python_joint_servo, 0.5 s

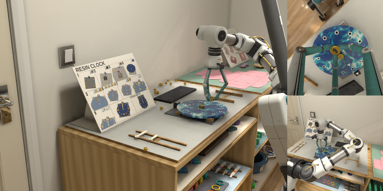R joints 134 44 -84 114 -64 104 -130, 454 -111 940, 1 0 -100, 92 40 1, 24, tips 0 -18 198, 16 10 199, -16 10 199. Torso joints 124. Base. Camera -227 1236 1418, 60 -74 -30, -78 -63 0
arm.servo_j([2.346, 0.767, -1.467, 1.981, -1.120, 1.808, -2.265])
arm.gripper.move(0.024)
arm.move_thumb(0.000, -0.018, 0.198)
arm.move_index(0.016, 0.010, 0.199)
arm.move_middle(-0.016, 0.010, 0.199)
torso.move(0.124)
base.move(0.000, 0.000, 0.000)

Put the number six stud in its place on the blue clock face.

arm.servo_j([2.302, 0.852, -1.472, 2.161, -1.127, 1.757, -2.178])
arm.gripper.move(0.010)
arm.move_thumb(0.000, -0.009, 0.196)
arm.move_index(0.003, 0.002, 0.195)
arm.move_middle(-0.003, 0.002, 0.195)
torso.move(0.125)
